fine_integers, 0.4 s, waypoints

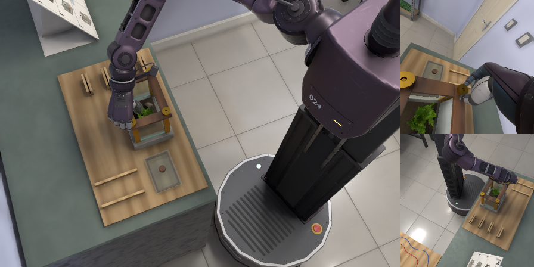R 401 -364 1038, 0 0 -100, 70 71 0, 9, tips 9 23 105, 14 52 105, 6 37 60, -8 34 52, -18 34 48. Base. Camera 592 127 2066, -28 -31 -91, -77 64 2
40089,-36385,103837,-11920,-29065,-60,881,851,2339,10487,1439,5223,10535,582,3738,5952,-811,3423,5230,-1828,3388,4752,0,0,0

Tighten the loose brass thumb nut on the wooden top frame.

40026,-36318,103880,-11927,-29063,-57,1694,1363,1755,10455,1230,5828,10524,580,3733,5956,-814,3424,5193,-1812,3388,4763,-18,7,0
